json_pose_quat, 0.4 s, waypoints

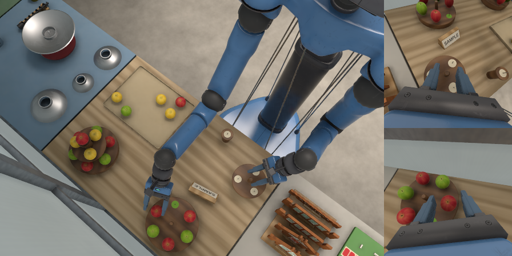R 752 -128 100, 67 27 -69, 38 -92 1, 61. L 429 97 133, 52 -43 -73, -63 -77 0, 40. Base. Camera 760 61 1373, -26 -21 -94, -62 78 0
{"right": {"position": [0.752, -0.128, 0.100], "rotation": [0.073, -0.902, -0.180, -0.385], "gripper": 0.061}, "left": {"position": [0.429, 0.097, 0.133], "rotation": [0.124, 0.877, -0.313, 0.343], "gripper": 0.040}, "base": [0.000, 0.000, 0.000]}

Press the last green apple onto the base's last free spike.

{"right": {"position": [0.706, -0.200, 0.124], "rotation": [0.057, -0.911, -0.136, -0.386]}}
